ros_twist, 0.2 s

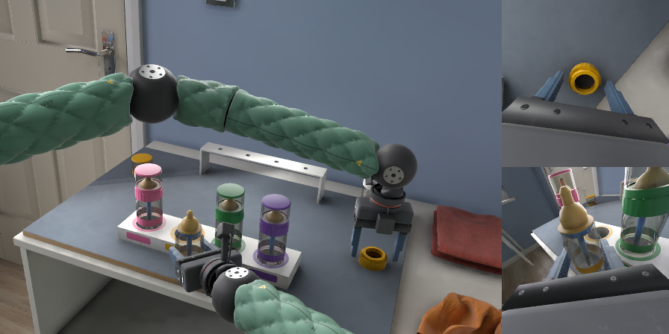R 573 -1 74, 27 94 -22, 96 -27 -1, 55. L 896 -226 41, 0 0 -100, 63 -78 0, 76. Base. Camera 63 -633 675, 65 61 -45, 71 -70 6

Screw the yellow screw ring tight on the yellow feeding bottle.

right_twist: {linear: {x: 0.000, y: 0.000, z: 0.000}, angular: {x: 0.00, y: 0.00, z: 0.00}}
right_gripper: {position: 0.050}
left_twist: {linear: {x: 0.000, y: -0.001, z: -0.035}, angular: {x: 0.00, y: 0.00, z: 0.00}}
left_gripper: {position: 0.076}
cmd_vel: {linear: {x: 0.000, y: 0.000}, angular: {z: 0.00}}
